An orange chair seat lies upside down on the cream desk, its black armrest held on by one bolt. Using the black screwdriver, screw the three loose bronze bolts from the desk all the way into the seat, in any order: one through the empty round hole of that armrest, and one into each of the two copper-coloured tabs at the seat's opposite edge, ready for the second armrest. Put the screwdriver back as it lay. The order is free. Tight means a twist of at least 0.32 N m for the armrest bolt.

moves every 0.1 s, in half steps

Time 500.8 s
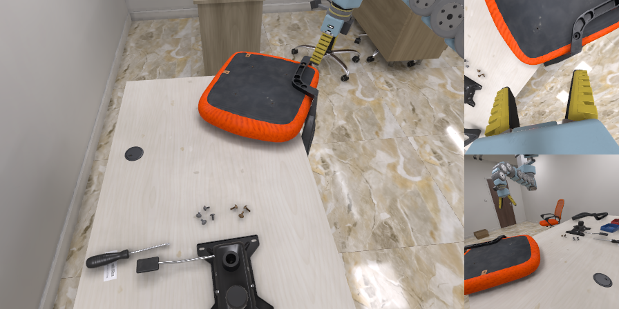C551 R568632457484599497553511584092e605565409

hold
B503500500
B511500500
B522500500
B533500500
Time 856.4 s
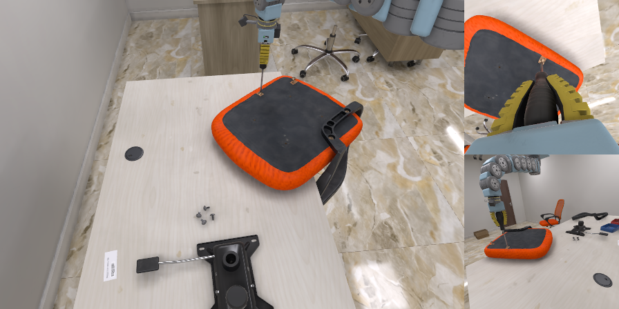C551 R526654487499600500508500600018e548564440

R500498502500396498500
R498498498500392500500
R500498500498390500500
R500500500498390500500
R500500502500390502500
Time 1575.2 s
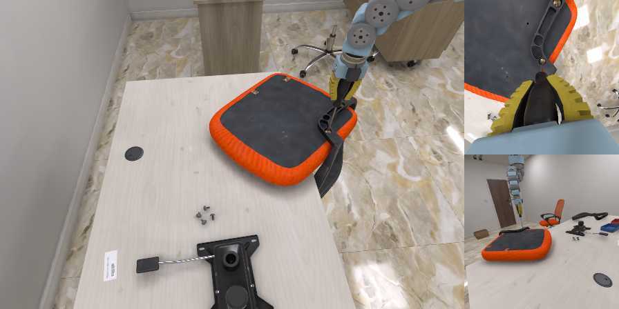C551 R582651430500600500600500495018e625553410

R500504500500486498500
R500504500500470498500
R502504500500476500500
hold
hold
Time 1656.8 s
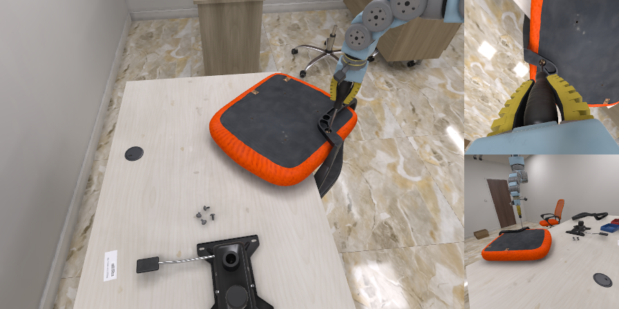C551 R583653429500600499410501544018e620562396

R500502500502520500500
R502502502500522502500
R500502502500524500500
R500502502500538500500
R500502500502554500500
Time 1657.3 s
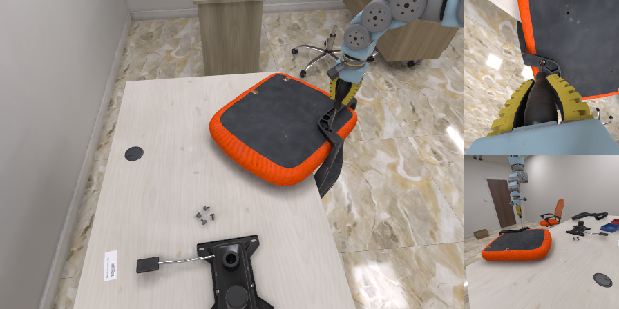C551 R582653429500600499425501566018e621563395

R502502498502562500500
R502502502500560500500
R502502502500544500500
R500502498502528498500
R500502498502522498500
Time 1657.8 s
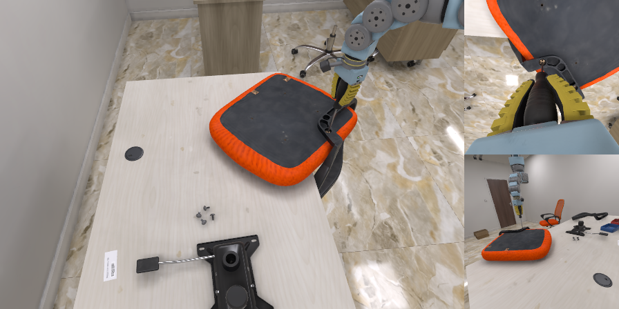C551 R582653429500600500462500592018e621564394

R502502502500522500500
R502502500500522500500
R500502498502522498500
R500502498502538498500
R502502500500550500500
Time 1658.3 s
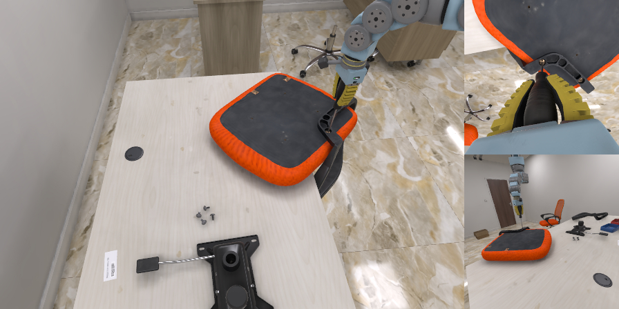C551 R582653429500600500487500599018e621564394

R500502500500534498500
R500502500500512498500
hold
hold
R500498498502486498500
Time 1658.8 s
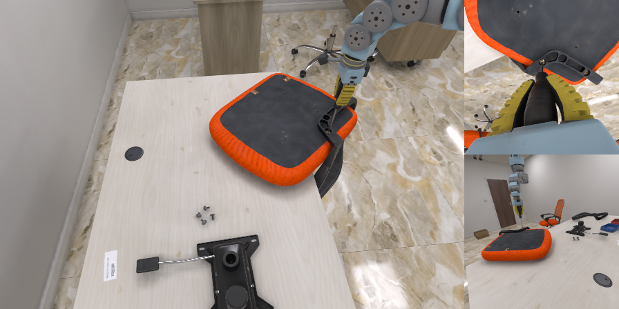C551 R582653429500600500503500600018e621565394

R500494500500474498500
R500492500500482498500
R502492500500486500500
R500494500500454500500
R496498502500416498500
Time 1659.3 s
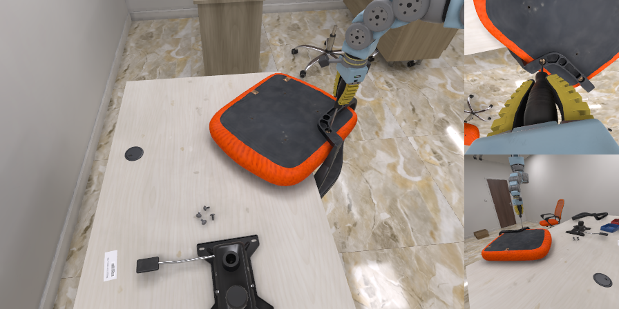C551 R582651429500600500476500597018e621563394

R500500502500398500500
R502500498500394502500
R498498498500394500500
R498500500500394498500
R498498504498394500500
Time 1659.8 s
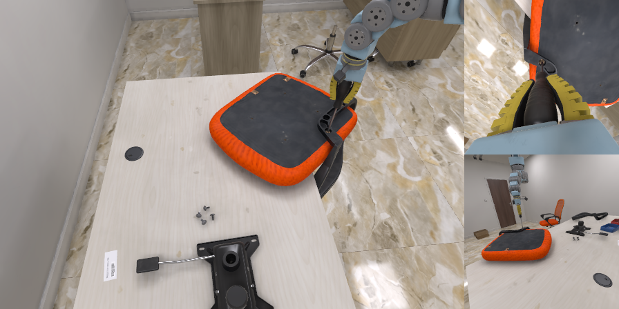C551 R582652429501600500405500531018e620561395

R500498504498392500500
R500498498500390500500
R498498498500390500500
R502498502498390500500
R496496504498388500500
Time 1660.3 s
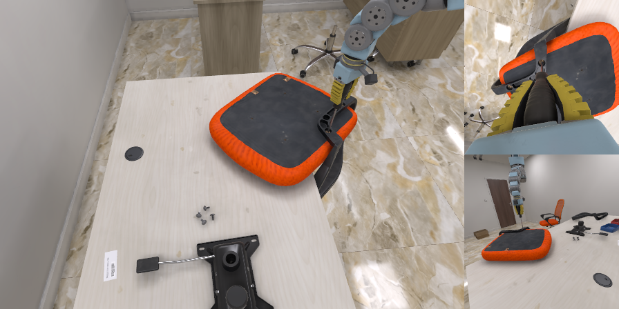C551 R582652429500600501426501432018e619553401

R500498502498390500500
R502500500498390500500
R500498504498390500500
R496498500498388500500
R498500498500390500500
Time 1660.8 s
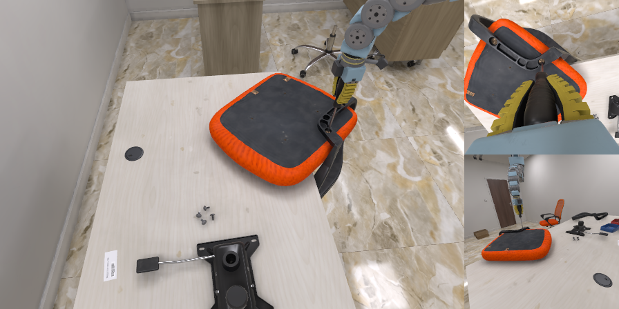C551 R582651430501600500525500403018e619551405

R502500500500390502500
R500500502498390500500
R500500502498390500500
R498502500498390500500
R500502502498390500500
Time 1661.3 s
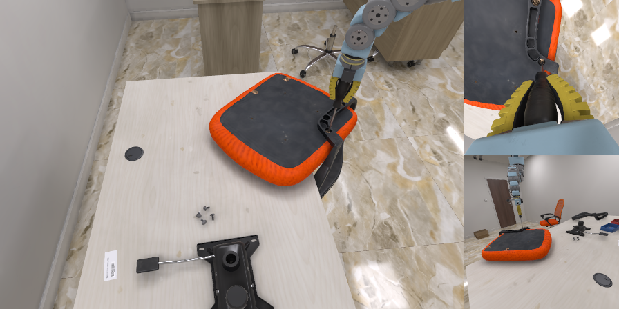C551 R582652430501600500597499475018e622553408

R502500500498422502500
R502500498500470502500
hold
hold
R502500500500506500500
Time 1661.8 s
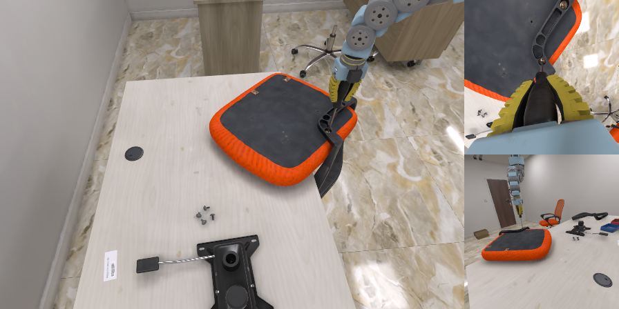C551 R582652429500600500600500509018e623553409

R502502498
R500502498500476500500
R500504498500446500500
R500504500500458500500
R500504500500492500500
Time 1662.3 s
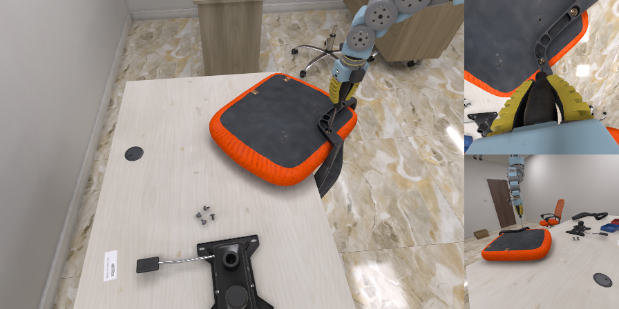C551 R582652429501600500595499532018e625555409

R500504502500542500500
R500504502500578500500
R500504502500558500500
R502504502500518500500
R502504502500486500500
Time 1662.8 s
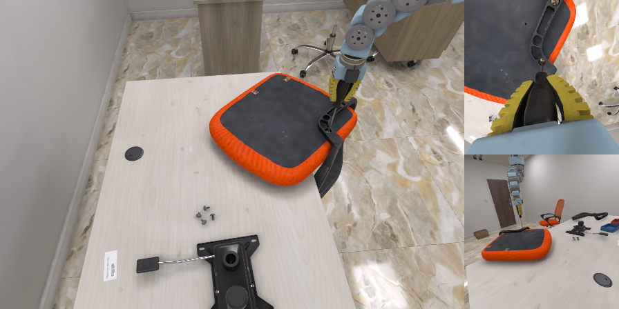C551 R582652430500600499600499494018e623554409

R502504498502470500500
R502504498502478500500
hold
hold
hold
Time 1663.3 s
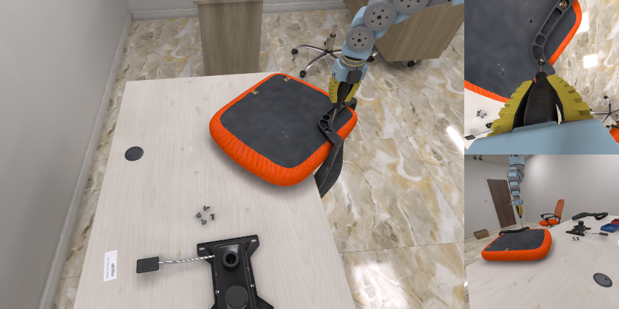C551 R582653429501600500600499509018e624555409

R500500500
R500502500500504500500
R500502500500526500500
R500502502500550500500
R500502500500560500500
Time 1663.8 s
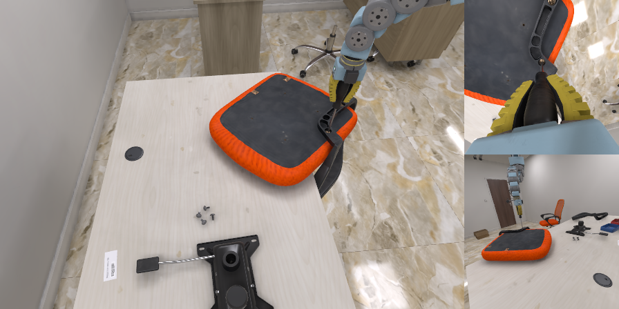C551 R582653430501600500599499483018e623554409

R500502500500562500500
R500502500500564500500
R500502500500562500500
R500502500500562500500
R500502500500560500500
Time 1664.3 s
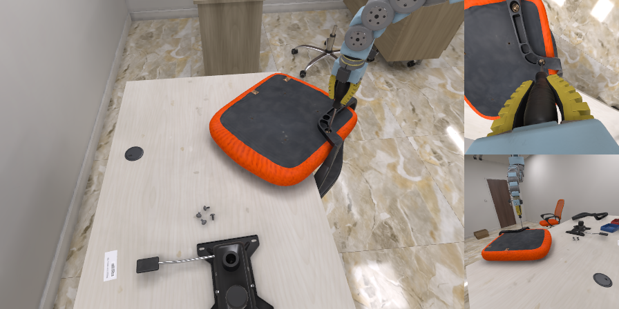C551 R582653430501600500572499430018e621553408

R500502500500544500500
R500502500500528500500
R500502500500522500500
R500502500500520500500
R502502498500520502500
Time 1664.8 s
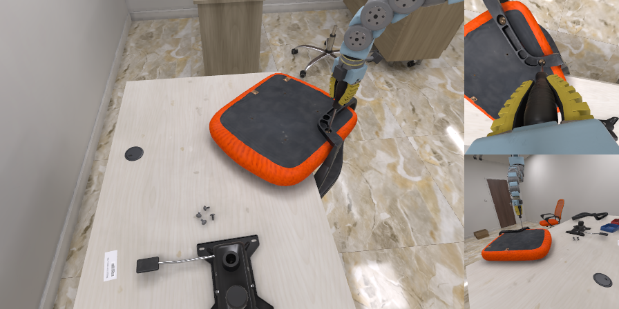C551 R582653430501600500551499414018e620553407

R502502498500524502500
R500502498500540500500
R500502498500554500500
R500502498500560500500
R500502502498562500500
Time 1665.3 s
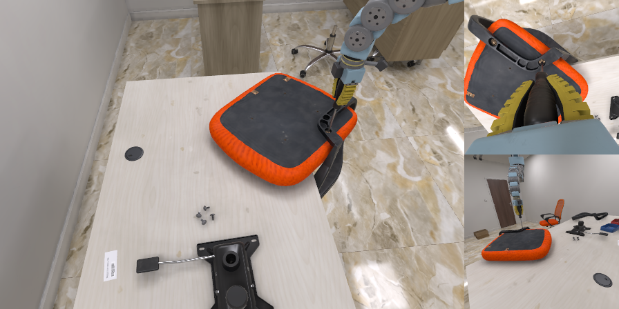C551 R582653430501600500513500401018e619552405

R502502498500562502500
R502502500500562502500
R500502500500564500500
R500500500500498500500
hold
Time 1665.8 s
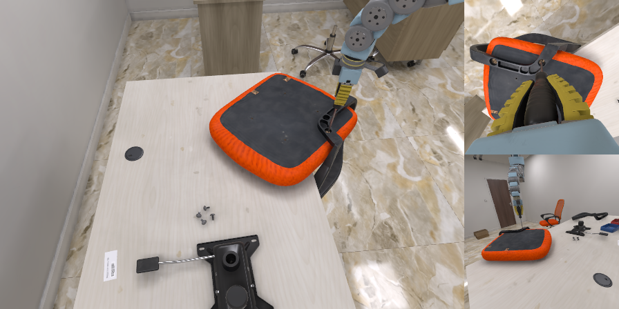C551 R582653430500600500479500402018e619552404

hold
hold
hold
R500502500
R500504500500502500500
R500506500500522500500
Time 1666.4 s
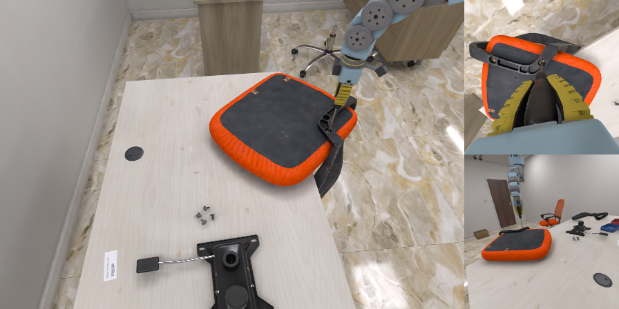C551 R582653430501600500479500402018e619553405

R500506500500538500500
R500506498502528500500
R504506500500512502500
hold
hold
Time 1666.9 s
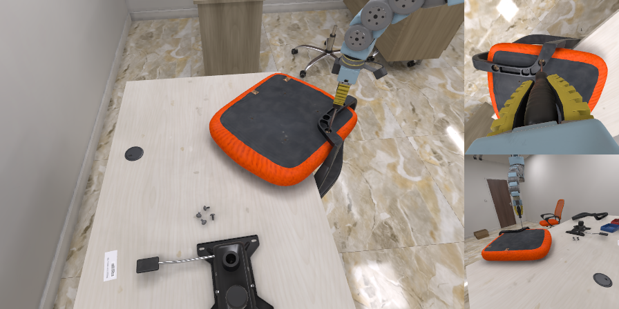C551 R582653430500600500462500407018e619553404

hold
hold
Re500502504
hold
Re503500510
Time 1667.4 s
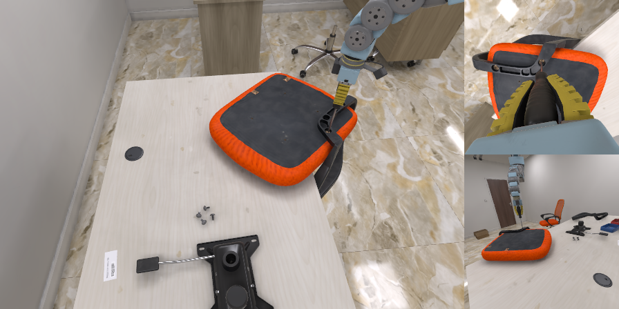C551 R582653430500600500462500407018e619553404

hold
R502506502e507502511
Re507502507
hold
Re507504509
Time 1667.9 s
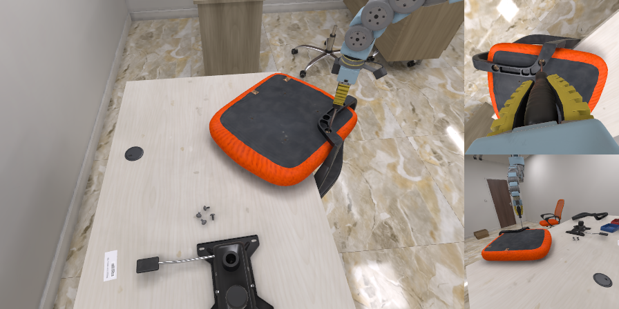C551 R582653430501600500462500408018e620552406

hold
Re511506509
R502506500
Re509506505
Re509510507
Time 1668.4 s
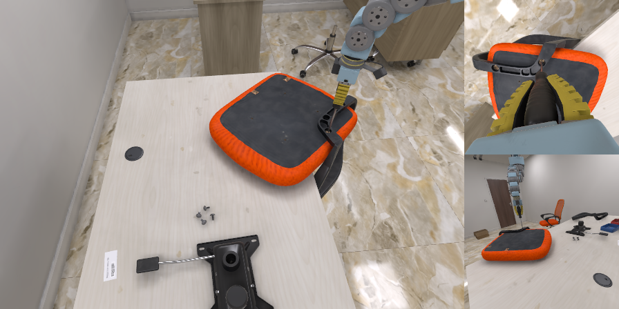C551 R582653430501600500462500407018e622553408

Re513512507
Re513512505
Re513512505
Re514514502
Re513516505
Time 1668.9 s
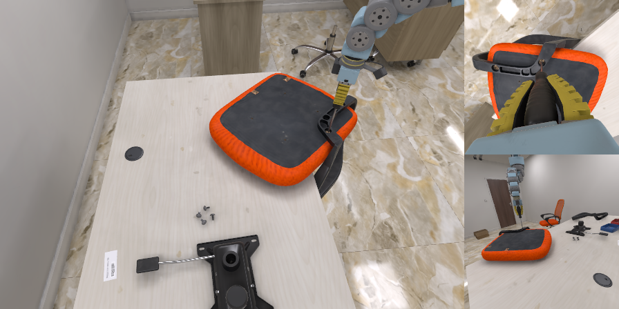C551 R582653430500600500462500408018e625556410

Re513518505
Re515522504
Re516522502
Re514522502
Re514528500
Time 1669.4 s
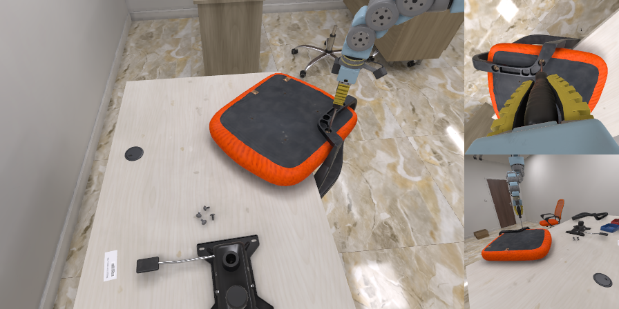C551 R582653430501600499462500408018e629561411

Re514526498
Re514530496
Re513532494
Re509530493
R500506500e509532489
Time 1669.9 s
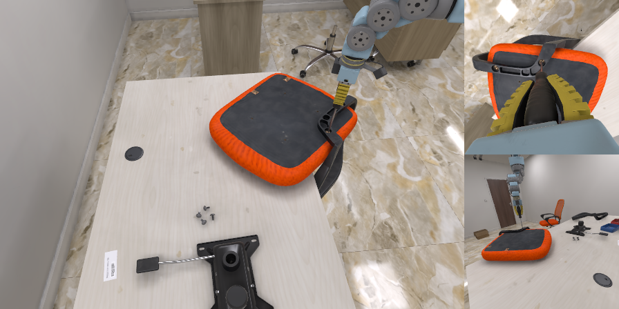C551 R582653430501600499462500408018e632569410

Re507534487
Re504536485
Re504534483
Re504532481
Re502530484
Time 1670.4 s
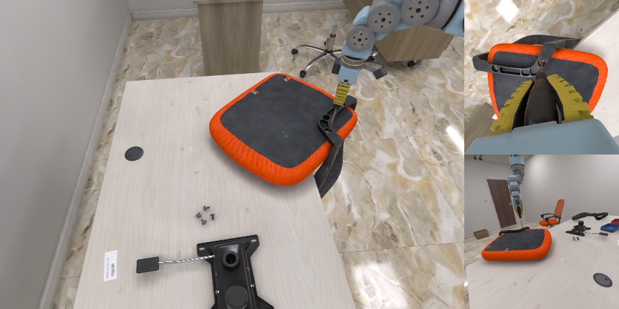C551 R582653430501600499462500408018e633576407

Re500530484
hold
R502506500e502528482
Re498530484
hold
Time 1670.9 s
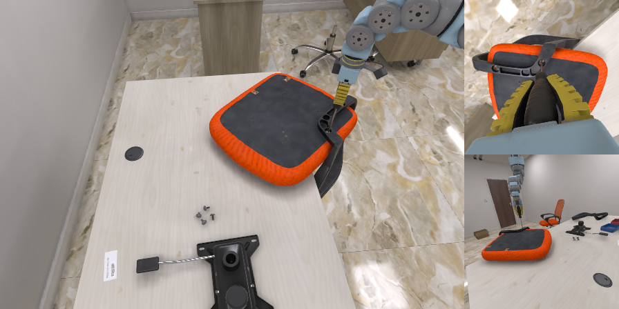C551 R582653430501600499461499408018e632582403

R500506500502502500500e499516488
R502504500502494502500e501512494
R502502500502484502500
R500494504500482500500
R500486500502486500500
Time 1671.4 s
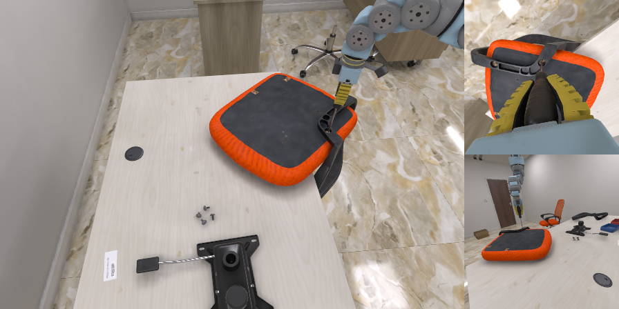C551 R582652430501600500471500404018e632582403

R500472500502492500500e504488496
R500462498e506474501
R500444502500504504500e511470505
R500436498501510506500e513476492
R503458494502524514500e522502477
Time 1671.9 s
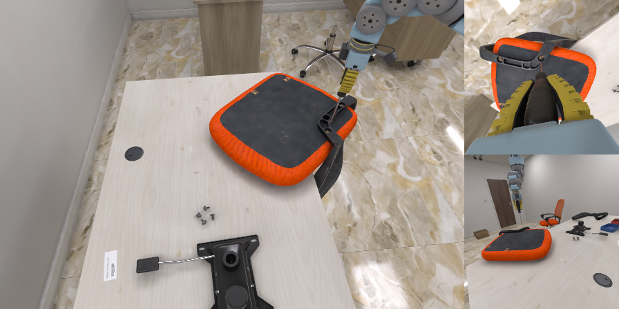C551 R582639429496600502468500405018e634577401

R503486490503538522500e535526456
R505498489503544526500e533538438
R500500486505542524500
R501500488503544522500
R505502487501548524500
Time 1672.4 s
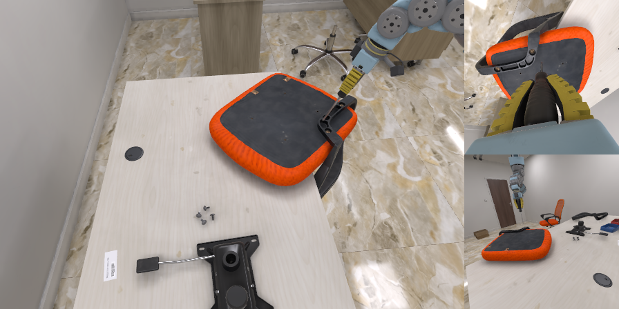C551 R583638426475596509433490426018e641587385

R507502487499548526500
R506504485495550525500
R502502486493550523500
R504502483491550523500
R504502481486550520500
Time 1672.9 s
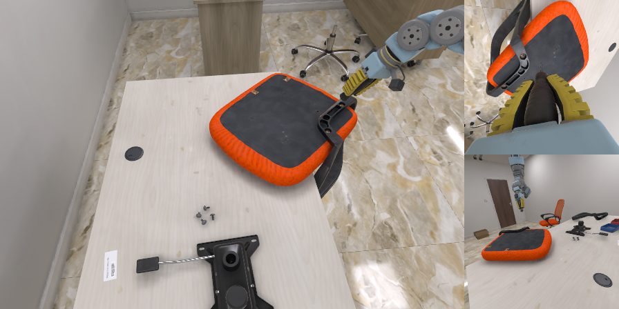C551 R585639421460590518412467466018e645595367

R507502487482548518500
R504500485480546518500e513512472
R508504481478546517500e509510473
R504502481476548515500e507506477
R504500481476546515500e508510481
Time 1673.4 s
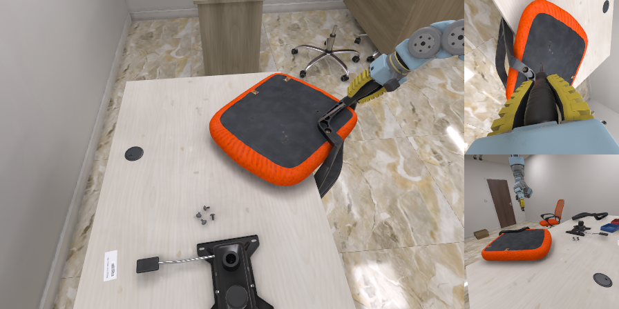C551 R587639417454587519414451516018e648597359

R504500483474546515500e510508481
R506502483474546515500e510510481
R504500485472544515500e512510483
R506502483470542516500e510502485
R506504481468542516500e511506489
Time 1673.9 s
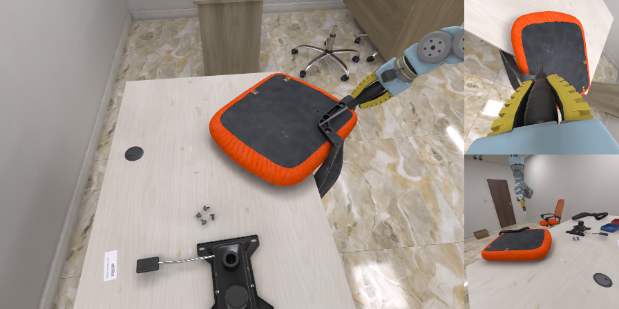C551 R588640412448584516440451563018e650599354

R506504481466540516500e513506490
R506500485466538516500e514510496
R504498483464538516500e512506497
R504500483462536516500e516508498
R506502483460534519500e520516502
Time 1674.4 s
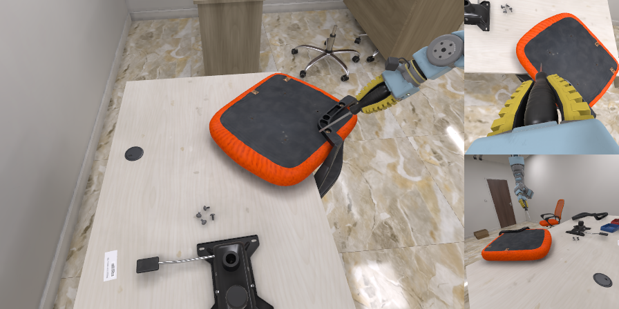C551 R590640407439579508476472593018e654602353

R506504483462532518500e520514496
R506502483464530518500e520514496
R503498490470524516500e518518502
R503500494479516510500e516520502
R502500496487510506500
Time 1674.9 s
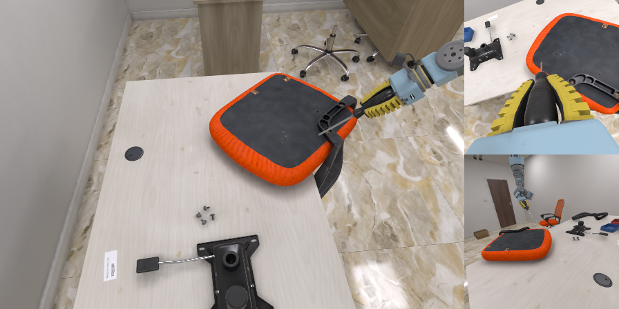C551 R591640404430571501500498600018e660606352

R500500496
hold
hold
hold
R500494500
R500480500e502488504
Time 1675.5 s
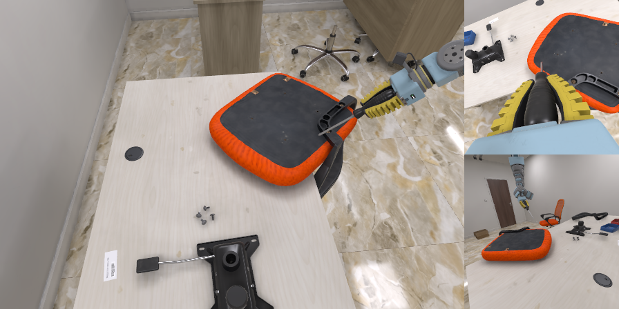C551 R591639403429571501501500600018e660606352

R498466500e504472504
R498458502e502458502
R500460502e502458500
R502468500e502468498
Re500484498
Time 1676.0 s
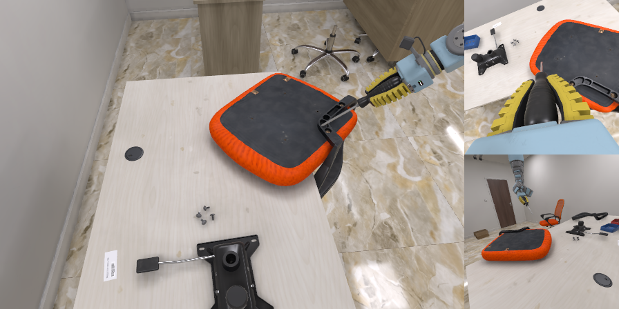C551 R591629403429571501501500600018e660597352

R500498500
hold
hold
hold
hold
B504503505
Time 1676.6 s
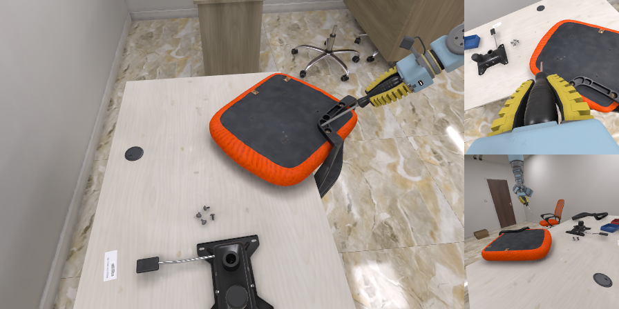C551 R591630403430571501501500600018e660596352

B512507514
B522512525
B531518534
B540522543
B547524550
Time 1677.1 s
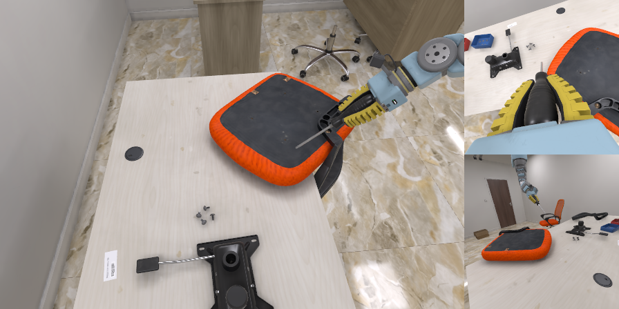C551 R569630385430571494491500600018e643596341

B553524555
B557523558
B560522560
B561519561
B560515559
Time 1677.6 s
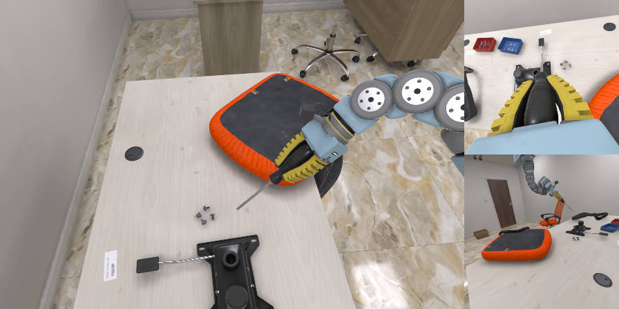C551 R522629338434571477466499594018e608596317

B555511554
B550508548
B542505541
B533503533
B523501523
